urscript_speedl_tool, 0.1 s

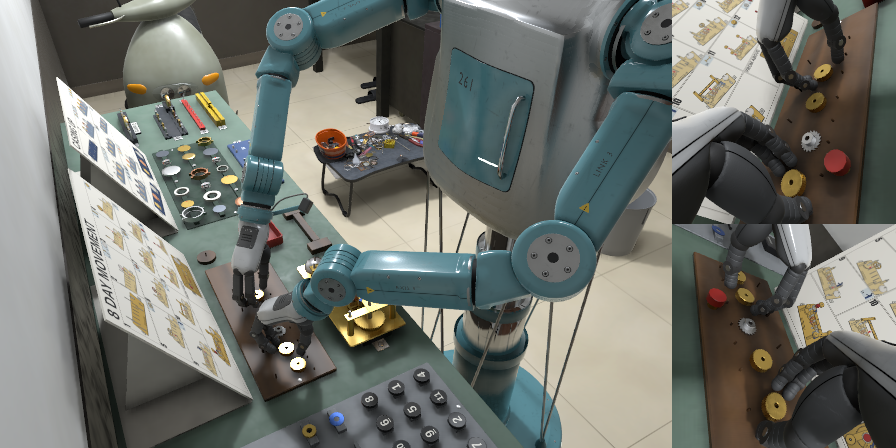R -179 693 742, 0 100 0, -34 0 -94, 33, tips 15 23 124, 24 71 125, 7 71 125. L -112 694 607, 0 100 0, 96 0 -28, 33, tips 15 -23 124, 24 -70 125, 6 -71 125. Base. Camera 717, -2 59 81, 100 4 0

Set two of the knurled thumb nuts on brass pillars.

speedl(in_tool([0.000, 0.000, 0.000, 0.00, 0.00, 0.00]), a=5) # right
rq_move(176) # right
set_thumb([-0.001, 0.032, 0.000]) # right
set_index([0.000, -0.031, 0.000]) # right
set_middle([0.000, -0.031, 0.000]) # right
speedl(in_tool([0.000, 0.000, 0.000, 0.00, 0.00, 0.00]), a=5) # left
rq_move(180) # left
set_thumb([0.001, -0.038, 0.001]) # left
set_index([0.000, 0.042, 0.000]) # left
set_middle([0.000, 0.031, 0.000]) # left
set_base([0.000, 0.000, 0.00])
